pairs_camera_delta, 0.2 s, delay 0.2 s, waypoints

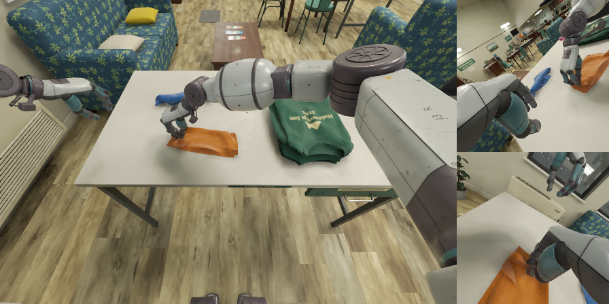R -218 -77 787, -2 58 82, -99 -15 8, 0, tips 22 46 153, 29 65 155, 6 62 155. L -468 -150 665, 11 45 89, -56 76 -32, 30, tips 21 -33 153, 30 -83 155, 6 -83 155. Base. Head 0 55. Camera 1424, 0 -57 -82

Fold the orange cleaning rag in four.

R: position x=-6 y=+0 z=+0 rotation rx=-0.3 ry=+0.3 rz=-0.2 grip=+31 thumb thumb_x=+0 thumb_y=-16 thumb_z=+0 index index_x=+0 index_y=+20 index_z=+0 middle middle_x=+0 middle_y=+20 middle_z=+0 | L: position x=-1 y=+1 z=+0 rotation rx=-0.2 ry=-0.1 rz=+0.1 thumb thumb_x=+0 thumb_y=+0 thumb_z=+0 index index_x=+0 index_y=+0 index_z=+0 middle middle_x=+0 middle_y=+0 middle_z=+0 | base forward=+0 left=+0 turn_left=+0.0 | head pan=+0.0 tilt=-0.1
